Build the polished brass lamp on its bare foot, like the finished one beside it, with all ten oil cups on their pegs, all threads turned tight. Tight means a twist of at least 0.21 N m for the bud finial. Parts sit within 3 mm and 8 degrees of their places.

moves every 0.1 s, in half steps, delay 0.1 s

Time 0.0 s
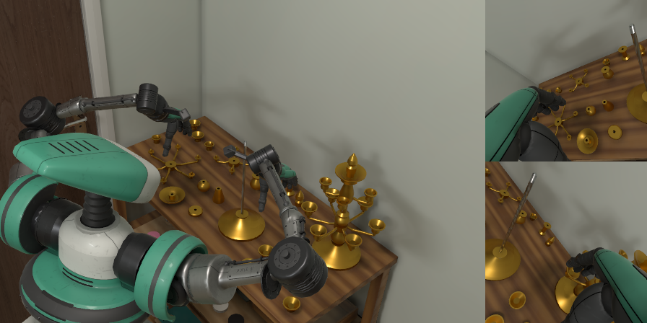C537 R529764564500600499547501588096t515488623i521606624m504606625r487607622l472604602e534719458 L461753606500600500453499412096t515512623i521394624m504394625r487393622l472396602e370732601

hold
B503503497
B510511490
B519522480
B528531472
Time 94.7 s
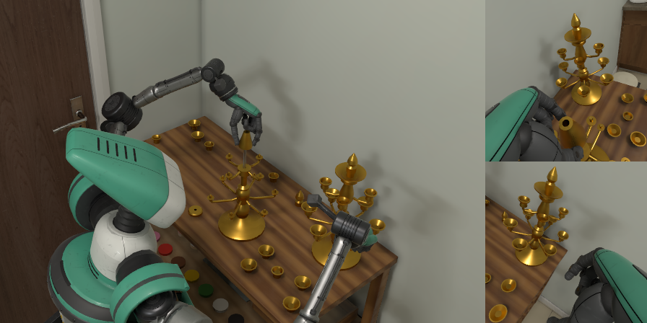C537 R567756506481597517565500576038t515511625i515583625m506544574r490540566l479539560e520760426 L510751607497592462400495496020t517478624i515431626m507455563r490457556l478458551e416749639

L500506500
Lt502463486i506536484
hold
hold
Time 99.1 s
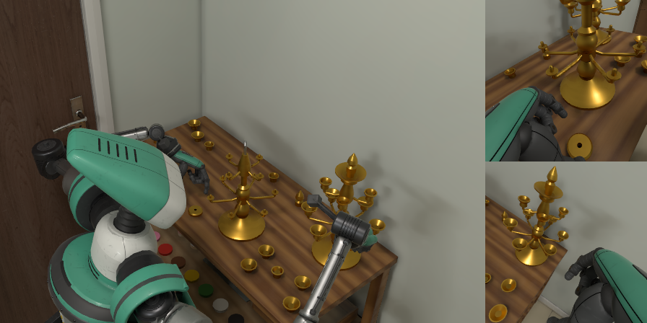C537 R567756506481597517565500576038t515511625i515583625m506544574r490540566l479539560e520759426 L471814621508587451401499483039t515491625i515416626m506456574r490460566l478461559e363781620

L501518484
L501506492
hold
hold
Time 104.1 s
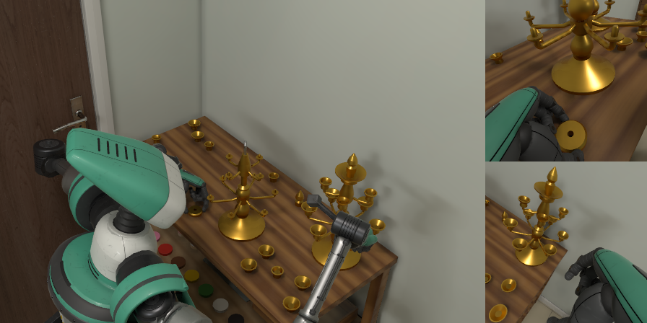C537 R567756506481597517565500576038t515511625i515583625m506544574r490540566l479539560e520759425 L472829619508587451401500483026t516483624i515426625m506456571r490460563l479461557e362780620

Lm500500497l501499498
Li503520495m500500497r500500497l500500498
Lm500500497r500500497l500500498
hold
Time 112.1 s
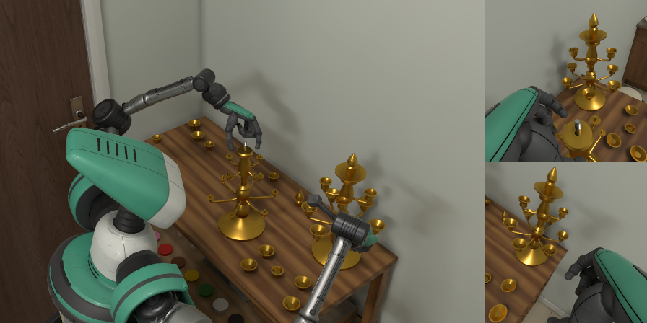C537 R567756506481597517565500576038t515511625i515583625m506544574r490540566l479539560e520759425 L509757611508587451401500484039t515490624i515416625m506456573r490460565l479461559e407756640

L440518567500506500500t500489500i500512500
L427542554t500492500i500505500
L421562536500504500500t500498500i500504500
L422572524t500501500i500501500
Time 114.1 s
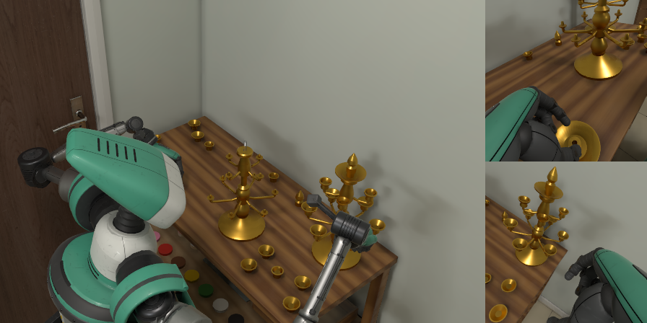C537 R567756506481597517565500576038t515511625i515583625m506544574r490540566l479539560e520759425 L451816637508586451401500484016t515475625i516431625m506456574r490460566l479461559e355782610

L500502500
L502516496
L502532494500498500500
L502542494
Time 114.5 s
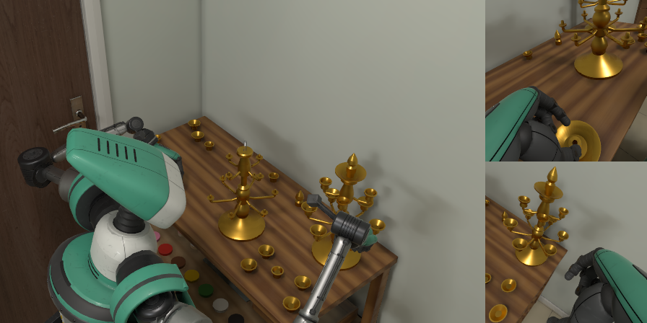C537 R567756506481597517565500576038t515511625i515583625m506544574r490540566l479539560e520759425 L451817637508587451401500484016t515475625i516431625m506456574r490460566l479461559e355782611

L502546496t500495499i500501500
L502538498t500493499i500503500
L500524500
L500512500t500501500i500504500
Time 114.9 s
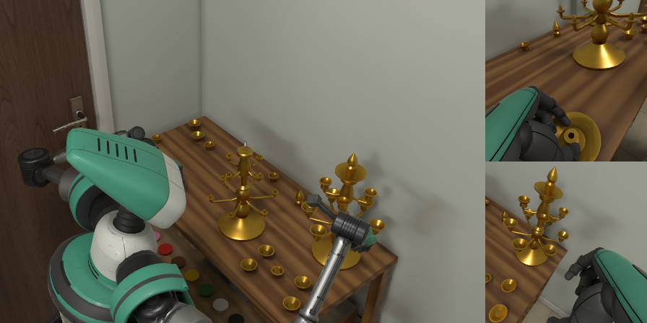C537 R567756506481597517565500576038t515511625i515583625m506544574r490540566l479539560e520759425 L451826636509586450401500483012t515472624i516433625m506456574r490460566l479461559e354782610

L500504500
Li500504500
Li499502500
Lt500494499i500505499m500500499
L498500500t500490498i501509497m500500497r500500497l500500497
Ll501500497
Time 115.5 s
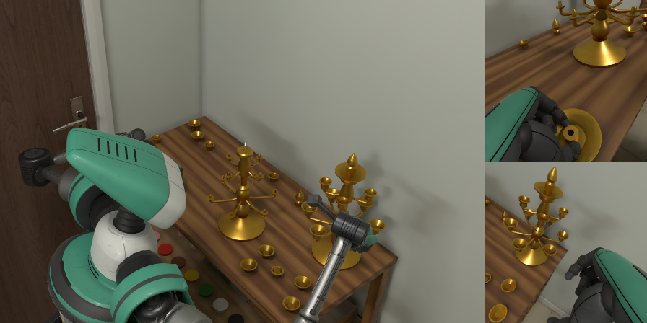C537 R567756506481597517565500576038t515511625i515583625m506544574r490540566l479539560e520759425 L452827636509587451401500483010t516471624i515436625m506456574r490460566l479461559e355782610

Lt500491498i501510497m500500497r500500497
Lt500490497m500500497r500500497l501499497
Li502510497m500500497
Lt501489497i502511497m500500497r500500497l500500498
Lm500500497r500500497l500500498
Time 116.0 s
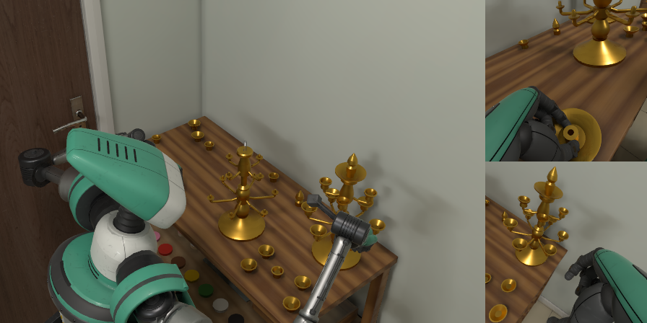C537 R567756506481597517565500576038t515511625i515583625m506544574r490540566l479539560e520759426 L451827636509587451401500483007t516469624i515437625m506456569r491460561l479460555e354782610

Lm500500497
hold
Lm500500497r499499499l500499499
hold
hold
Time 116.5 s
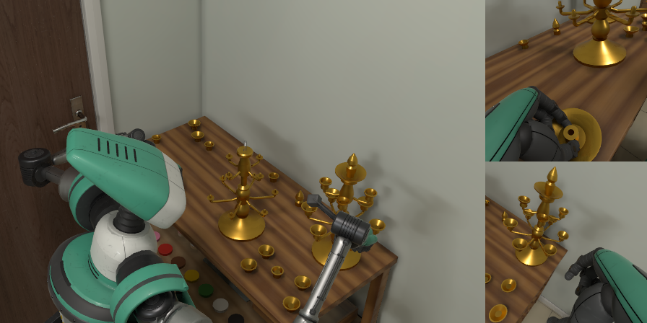C537 R567756506481597517565500576038t515511625i515583625m506544574r490540566l479539560e520759425 L451827636509587451401500483007t516469624i516437625m507456565r490460558l479460552e354782610

L502488496m500499499r500499499l500499499
L509468489500496500500e498504496
L518440479500492500500t501488497i501512496r500499499l500499499e496504496
L524412472500490500500t502486496i502514495r500498499
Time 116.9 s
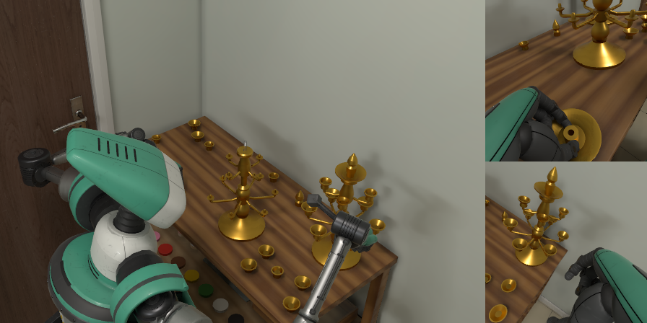C537 R567756506481597517565500576038t515511625i515583625m506544574r490540566l479539560e520759426 L452825635509587451402500482008t515469624i516437625m507455563r490459557l478459551e354782610

L531396466500490500500t502484495i503516494
L535394465500490500500t502482494i503518494
L539394467500490500500t502479493i503520493e516490525
L541394469500490500500t503479492i503520492e525490534
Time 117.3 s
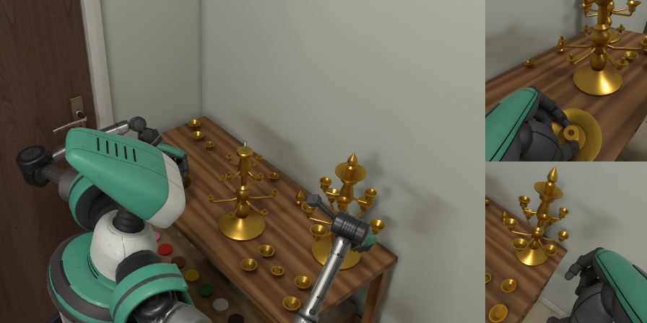C537 R567756506481597517565500576038t515511625i515583625m506544574r490540566l479539560e520759425 L458806629512587452403500475007t515469624i516438625m507455563r490457556l478458551e355780611

L542394471498490500500t503478492i504521492e535488545
L544396471498492500500
L548394474498492498500
L550396472498494500500
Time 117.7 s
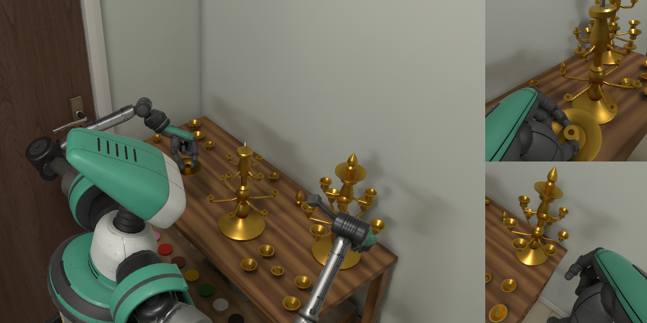C537 R567756506481597517565500576038t515511625i515583625m506544574r490540566l479539560e520759425 L467785623515587453405500468007t515468624i516438625m507455563r490457556l478458551e361777620

L552398472500496500500
L554400472500496500500
L558402473
L560406473498502498500
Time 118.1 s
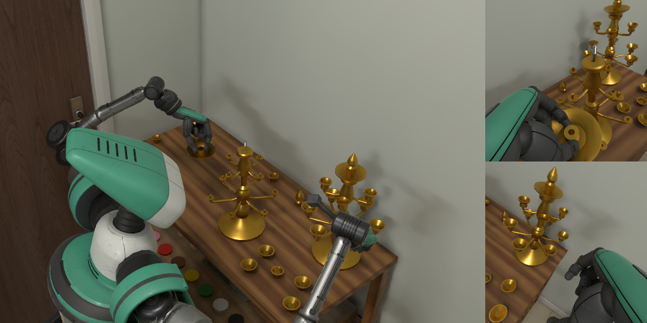C537 R567756506481597517565500576038t515511625i515583625m506544574r490540566l479539560e520759425 L478764617517587454406500465007t515468624i517438625m507455563r490457556l478458551e376770632

L567410471
L574414472500506500500
L585426469500508500500t504479493e609446515
L595444467500512500500
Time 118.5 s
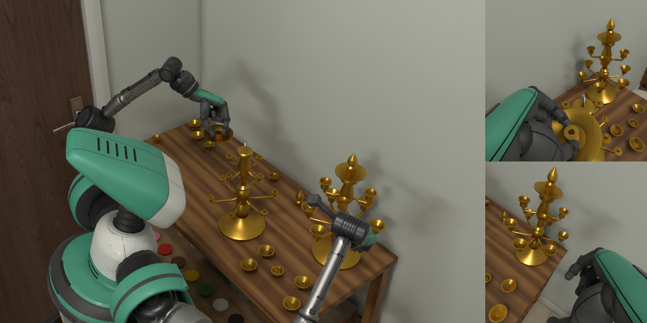C537 R567756506481597517565500576038t515511625i515583625m506544574r490540566l479539560e520759425 L492745612516587453406500467007t515468624i517438625m507455563r490457556l478458551e398760639

L599470468500514498500
L601500472500516498500
L586522479500516498500
L563528487500514498500
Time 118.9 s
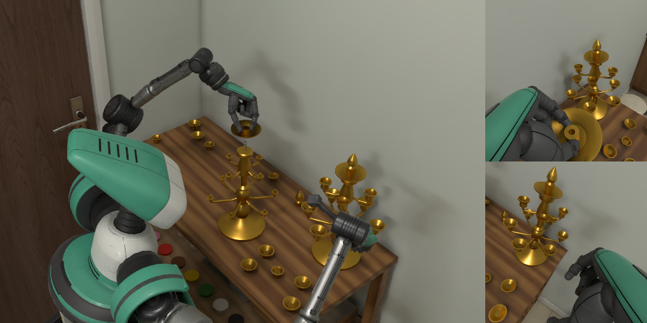C537 R567756506481597517565500576038t515511625i515583625m506544574r490540566l479539560e520759426 L512739605511587452403499476007t516468624i517438625m507455563r490457556l478458551e419751639

L537522495500508498500
L514510497
hold
L496498500
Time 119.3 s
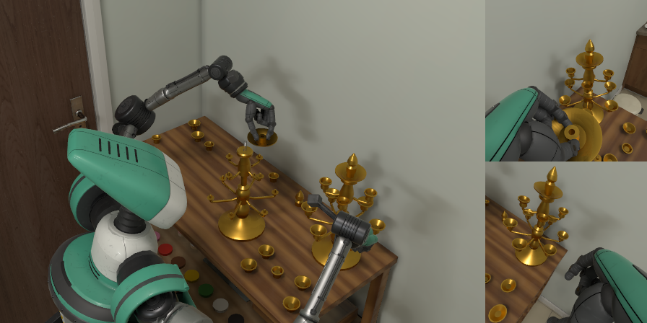C537 R567756506481597517565500576038t515511625i515583625m506544574r490540566l479539560e520759426 L521743603508587451401500483007t516468624i517438625m507455563r490457556l478458551e426752638

hold
hold
Lt504478492
L494498502
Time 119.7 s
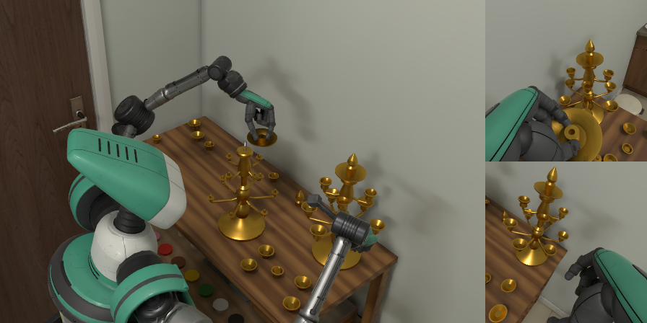C537 R567756506481597517565500576038t515511625i515583625m506544574r490540566l479539560e520759426 L521743603509587451402500483007t516468624i517438625m507455563r490457556l478458551e426752638

L490498503
L488498503498502500500
L488500503
L488500503
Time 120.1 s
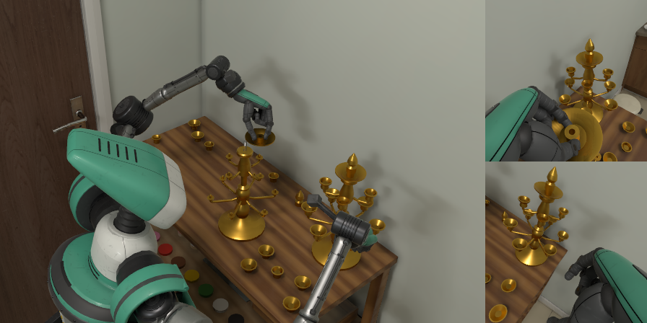C537 R567756506481597517565500576038t515511625i515583625m506544574r490540566l479539560e520759426 L519743604508586450401500483007t517468624i517438625m507455563r490457556l478458551e424752639

L488498505
L486498503
L486498503
L488498503
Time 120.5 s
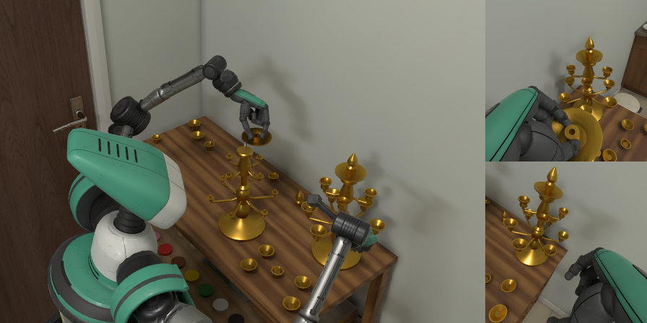C537 R567756506481597517565500576038t515511625i515583625m506544574r490540566l479539560e520759426 L517744604508586450401500483007t517468624i517438625m507455563r490457556l478458551e422753639

L488498505
L488500505
L488498503498500502500
L488498503
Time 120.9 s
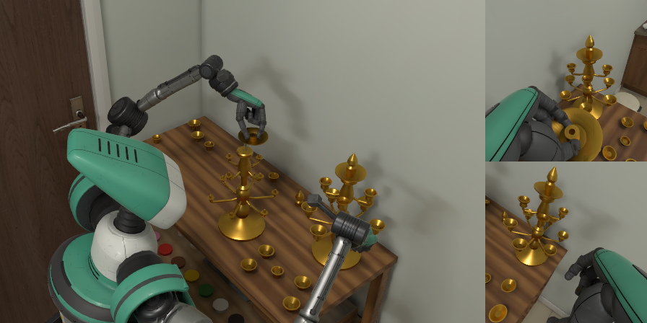C537 R567756506481597517565500576038t515511625i515583625m506544574r490540566l479539560e520759426 L514744605508586450401500483007t517468624i517438625m507455563r490457556l478458551e420754640

L488498505
L488498505e486500501
L488498503e484500501
L488498503e488502501
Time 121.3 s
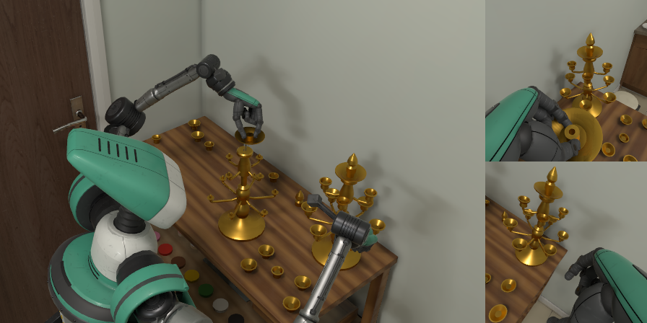C537 R567756506481597517565500576038t515511625i515583625m506544574r490540566l479539560e520759426 L512744606508586449401499483007t517468624i517438625m507455563r490457556l478458551e418754640

L488500503e488504501
L490498503
L494502504
L496506502
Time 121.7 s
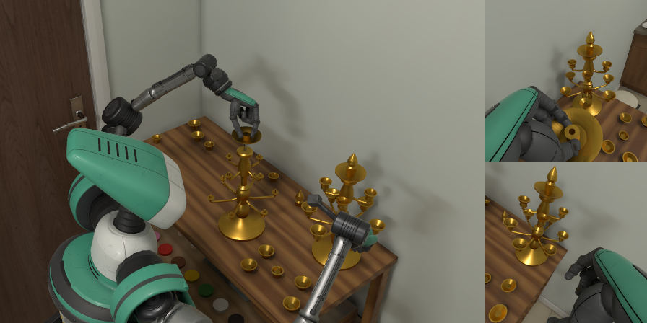C537 R567756506481597517565500576038t515511625i515583625m506544574r490540566l479539560e520759426 L510744607508586450401499483007t517468624i517438625m507455563r490457556l478458551e416755640

L498510500
L500510500
L500510500
L498510500
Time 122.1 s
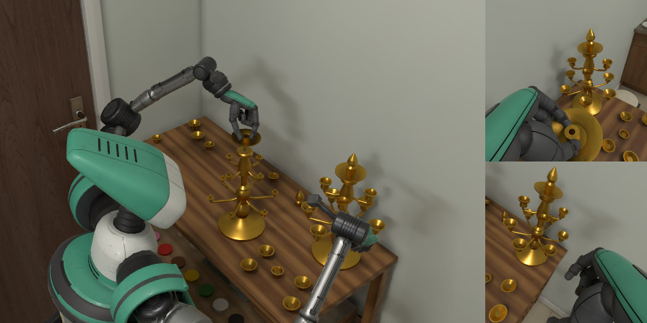C537 R567756506481597517565500576038t515511625i515583625m506544574r490540566l479539560e520759426 L510747607508586449401499483007t517468624i517438625m507455563r490457556l478458551e415756640

L498510500
L500510500
L500510500
L500510500
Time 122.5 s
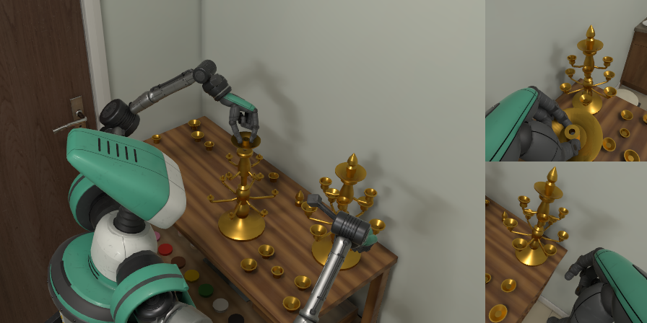C537 R567756506481597517565500576038t515511625i515583625m506544574r490540566l479539560e520759426 L510749607508586449401499483007t517469624i517438625m507455563r490457556l478458551e414757641

L500508500
hold
hold
hold
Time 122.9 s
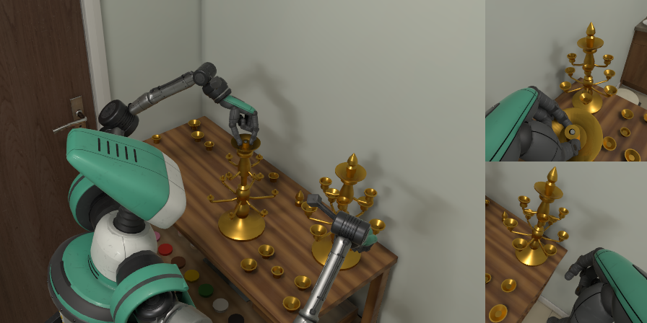C537 R567756506481597517565500576038t515511625i515583625m506544574r490540566l479539560e520759426 L510751607508586450401499483007t517469624i517438625m507455563r490457556l478458551e413758641

L500504500
L500510500
L500514500
L500512500t502483494i501516494
L500506500498498500500t500494499i500505499
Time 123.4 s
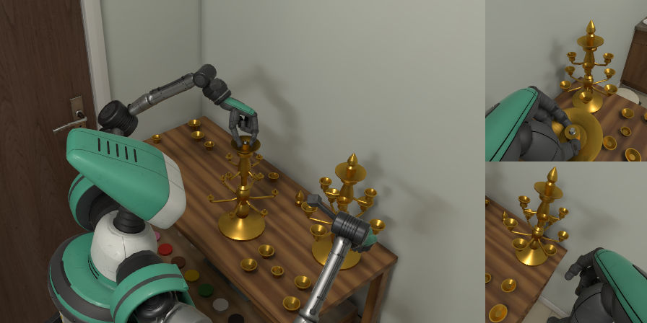C537 R567756506481597517565500576038t515511625i515583625m506544574r490540566l479539560e520759426 L510753607508586450401499483007t518469624i517438625m507455563r490457556l478458551e412758641

Lt500501500i501499500
Lt500501500i501499500
L500498500t500501500i500498500
Lt500501500i500498500
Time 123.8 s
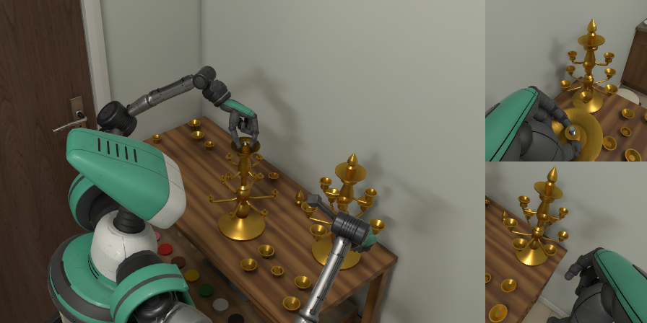C537 R567756506481597517565500576038t515511625i515583625m506544574r490540566l479539560e520759426 L510754607508586449402499483010t517471625i517436625m507455563r490457556l478458551e411759641

Lt500504500i500496500m500501502r500501501l500501501
Lt499504499m500501506r500501502
Lt498503500i499497500r500502506l501502505
L500498500502502500500t498501500m500500506r500501504l501501504
L505492508m500500506r500501507
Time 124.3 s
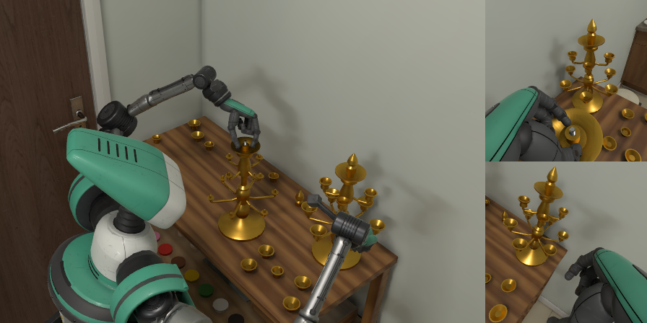C537 R567756506481597517565500576038t515511625i515583625m506544574r490540566l479539560e520759426 L510753607508586449402499483016t517475624i516432625m507456568r490458559l478460553e411759641

L511486517502502500500m500500502l500501504
L512482523502502500500i499500500m500500502r500501503l500501504
L514482527504504500500m500500502r500500501
L519480544506506500500r500500501
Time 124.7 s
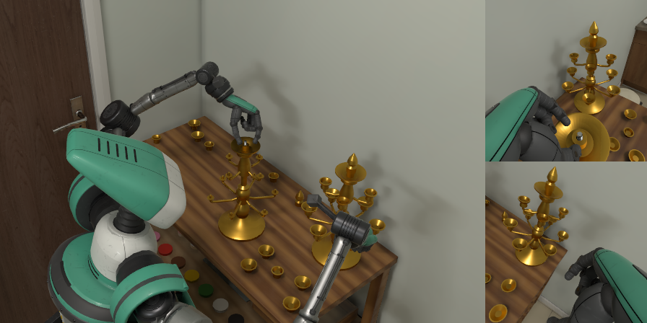C537 R567756506481597517565500576038t515511625i515583625m506544574r490540566l479539560e520759426 L511751610507586450401499484016t515475624i516431625m507456572r490460565l478461558e414758641

L525482558508506501500
L537498565510506501500e541486493
L547522562510508501500e543492493
L556550549512508501500e539502495
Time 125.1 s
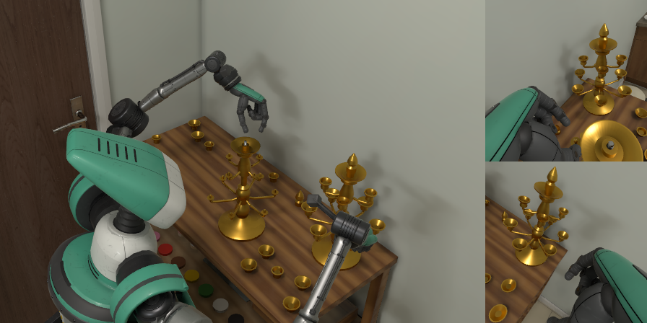C537 R567756506481597517565500576038t515511625i515583625m506544574r490540566l479539560e520759426 L517749621504589454401499488016t515476624i515431625m507456574r490460566l478461559e422755640

L559574535514506501500e534510497
L559586519516506499500
L553590510516506499500
L542590499516504499500
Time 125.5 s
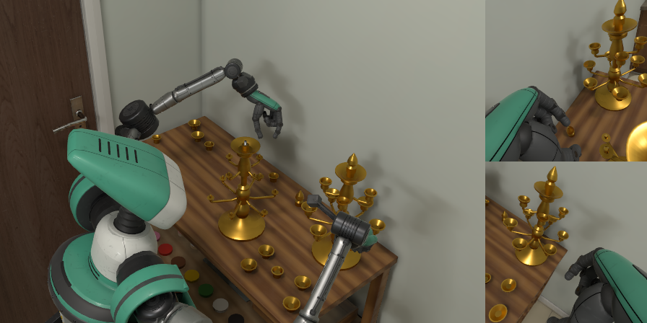C537 R567756506481597517565500576038t515511625i515583625m506544574r490540566l479539560e520760426 L528762629501593462400499494016t515476624i515431625m507456574r490460566l478461559e429757639

L531588494514502499500
L519572491512500499500
L508550495508500501500
L502524496504500500500
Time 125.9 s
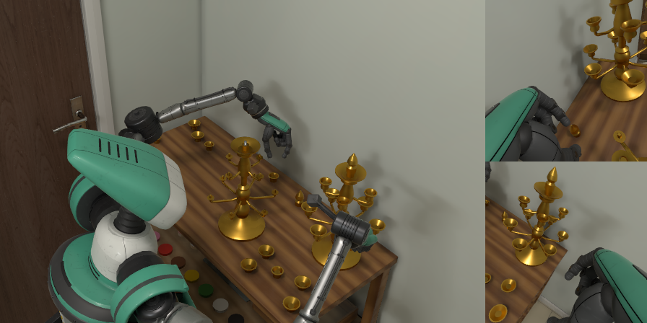C537 R567756506481597517565500576038t515511625i515583625m506544574r490540566l479539560e520760426 L535780629500596472400499497016t515476624i515431625m507456574r490460566l478461559e432762639

hold
hold
hold
Lt500501500i500498500m500500501
Lt499508502i500489502m499499510
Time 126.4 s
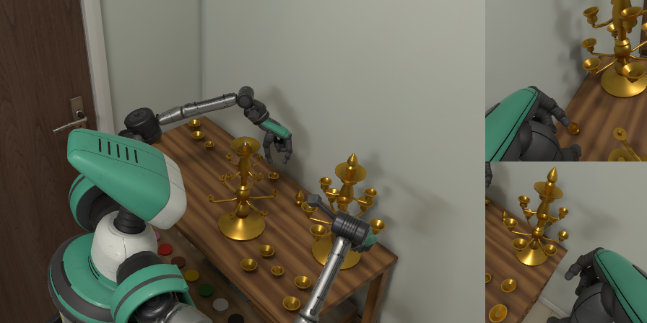C537 R567756506481597517565500576038t515511625i515583625m506544574r490540566l479539560e520760426 L536783628500596473400499497016t515476624i515431625m507456574r490460566l478461559e431763639

Lt499521502i503477502m498491532
Lt500530499i506471499m498459546
Lt501527496i506478497m499447537
Li506486497m502451516
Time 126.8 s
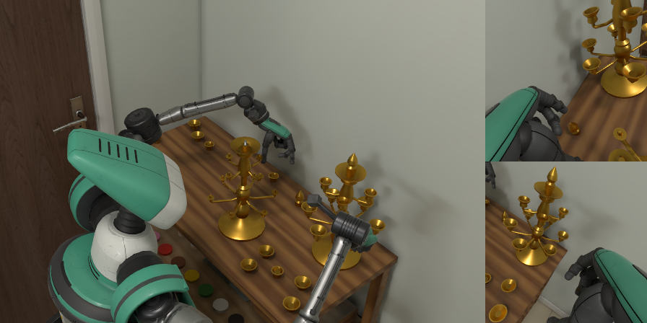C537 R567756506481597517565500576038t515511625i515583625m506544574r490540566l479539560e520760426 L536783628500596473400499497068t515501626i519403626m504432618r490460566l478461559e431763639

Lm502474502
Lt500503500m501489500
hold
hold
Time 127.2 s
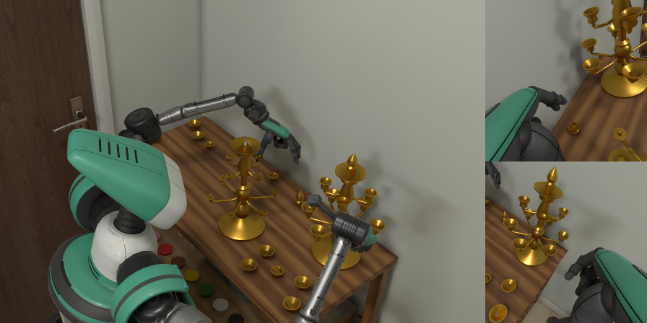C537 R567756506481597517565500576038t515511625i515583625m506544574r490540566l479539560e520760426 L536783628500596473400499497096t515513623i524394624m506394626r490460566l478461559e431763639

hold
R495518512502500502500 L511512507504500500500t500495501i500501500
R490542525504498504500 L527524512506502500500t500491503i500503501m500503500r500500499
R487568539506496506500 L545544518510504499500t500497501i500502501m500502500r499500500e537502489
R484584549507496509500 L557556521514504499500t500496501i500504501m500501500
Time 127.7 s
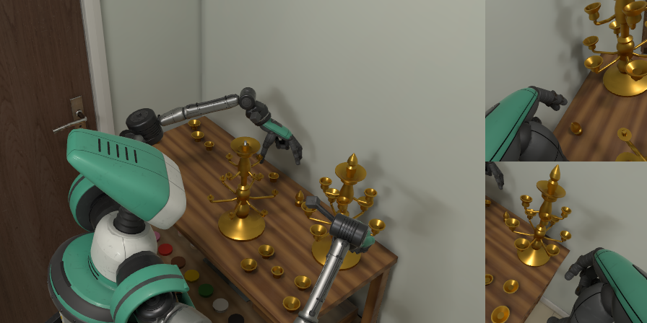C537 R566759508479596518565500576038t515511625i515583625m506544574r490540566l479539560e520761425 L538785630500597475400499497096t515508624i524395625m506395626r490460566l478461559e434764639

R482592555509496509500 L559568515518506499500t500489502i500507502m500503500r500500499l501500499
R479600557509496511500 L558580505520508500500t500496500i500504500r501500500l501500500
R481596557509496511500 L554578498522510498500t500494499i500505499m500509500
R479596559509496509500 L544574496522510498500t500495498i500503498m500511499r500500501l500500501
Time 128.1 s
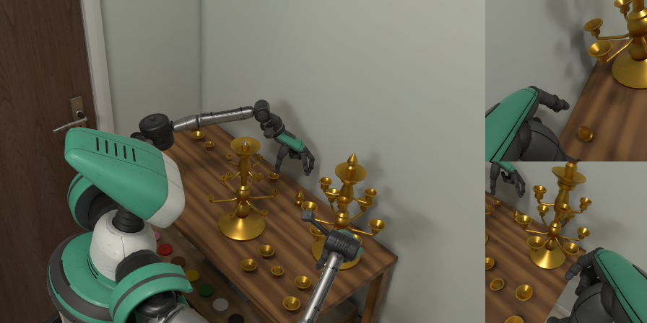C537 R562778519473594522562499578038t515511625i515583625m506544574r490540566l479539560e519766423 L550799633499599486400499502083t515499626i523405627m506398626r490460565l479461559e444766635

R479596559509494509500 L531560494518510497500t500492499i500503498m500511499
R479594557509494509500 L516542497514508497500t500489500i500506499m500511500
R482592555509496509500 L508520499508504499500t500488500i500511500m500512500
R482586553507496509500 L502506498i500511500m500512500
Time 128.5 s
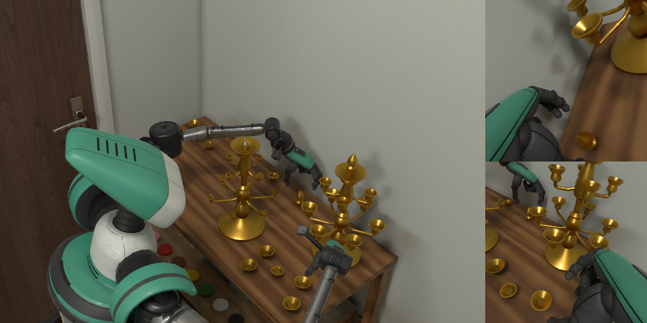C537 R558798532466590527559499581038t515511625i515583625m506544574r490540566l479539560e521773426 L557812633500600499400500509065t515491624i523410626m506412625r490460566l479461560e449770632

R485568543506498506500e513520519 Lt500498500i500511500m500505500
R490548529504498504500 Lt500498500i500505500m500504500e496492504
R495524514504500502500 Lt499500500i500501500m500501500
Lt500490499i500504499m500506499r500500498l500500498
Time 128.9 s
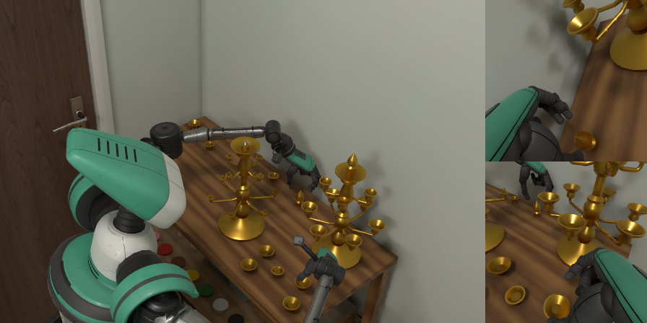C537 R555813541460587529557499582038t515511625i515583625m506544574r490540566l479539560e524777430 L557813633500600500400500509046t515484624i523423626m506422625r490460566l479461560e449770632

R498498498 Lt500499500i500502500m500501500r500500499l501500500
Lt500495500i500504500m500503500
Lt500503500i500499500m501499500r500500501l500500501
hold
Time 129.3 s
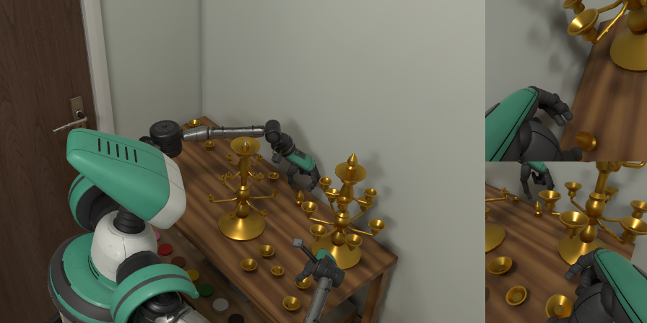C537 R554814541460587530558498582038t515511625i515583625m506544574r490540566l479539560e524778430 L557813633500600500400500509037t515478624i523427625m506426625r490460565l479461559e449769633

L500512500
L500532502
L500552502
L500562502
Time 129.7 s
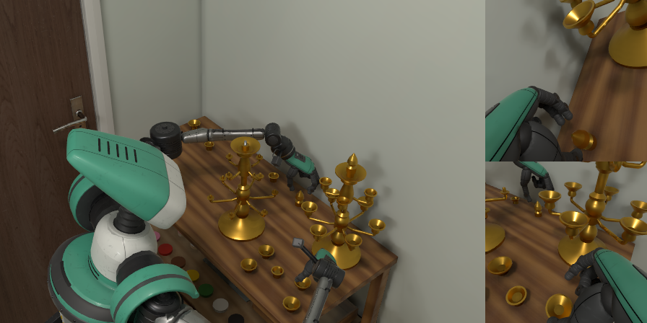C537 R554814541460587530558498582038t515511625i515583625m506544574r490540566l479539560e524778430 L557817633500600500400500509041t515481624i523425625m507425625r490460566l479461560e449771633

L500558500t500495500i500504500m500504500
L500544500
L500524500i500504500m500504500
L498510500t500497500i500504500m500504500
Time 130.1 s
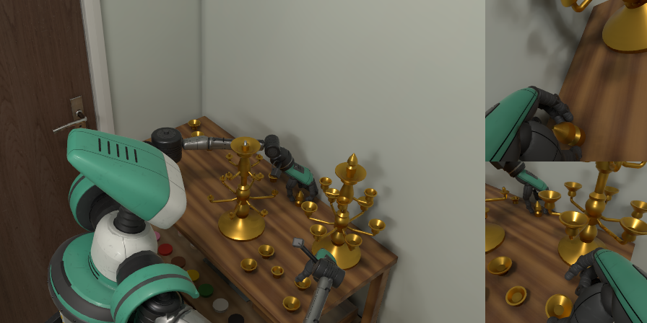C537 R554814541460587530558498582038t515511625i515583625m506544574r490540566l479539560e524778430 L557828633500600500400500509033t515477624i523428625m507429625r490460566l479461560e449775632

Lt500497500i500504500m500504500
Lt500497500i500504500m500504500
L500498500t500497500i500504500m500504500
Lt500497500i500504500m500504500
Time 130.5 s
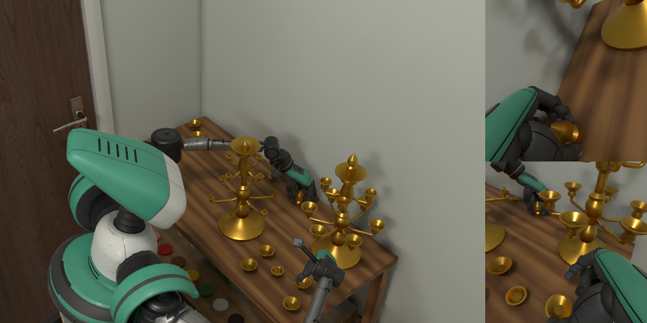C537 R554814541460587530558498582038t515511625i515583625m506544574r490540566l479539560e524778430 L557828633500600500400500509026t515474624i523433625m507433625r490460566l479461560e449776632

Lt500501500i500504500m500504500
Li500499500m500504500
Lt500499500i500501500m499500500
Lt500490498i500504499m499501499r500500499l500500499
Lt501486497i499507498m500504498r500500497l501500497
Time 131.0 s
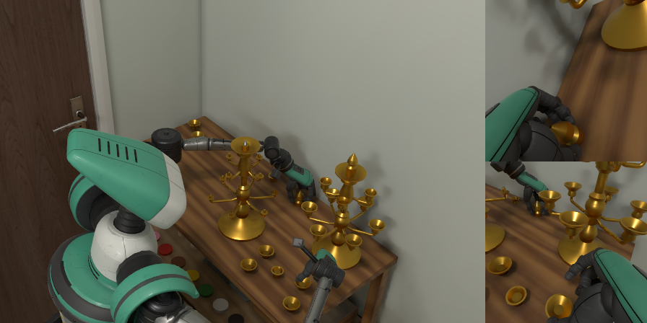C537 R554814541460587530558498582038t515511625i515583625m506544574r490540566l479539560e524778430 L557828633500600500400500509024t515475624i524435625m506437625r490460566l479461560e449776632

Lt501492498i499504499m500502499
Lt501492498i499505498m500503499r500500497l501499497
Lt501490498i499506499m500504499r500500497
Lt501489497i499507498r500500497l500500498
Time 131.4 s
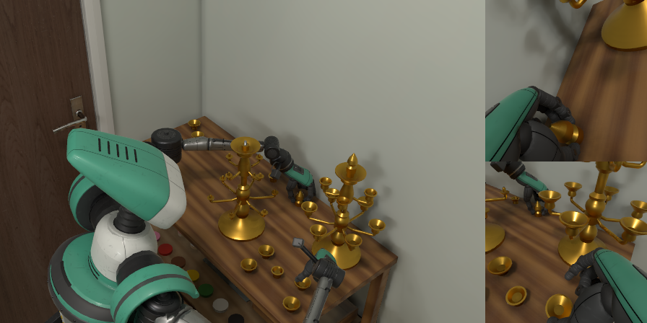C537 R554814541460587530558498582038t515511625i515583625m506544574r490540566l479539560e524778430 L557828633500600500400500509021t515473624i523435625m506437625r490460563l479461557e449776632

Lt501488497m500504498r500500497l500500498
Li499508498m500505498r500500497l500500498
Ll500499498
L498488500500496500500t502488497r500499498l500499498
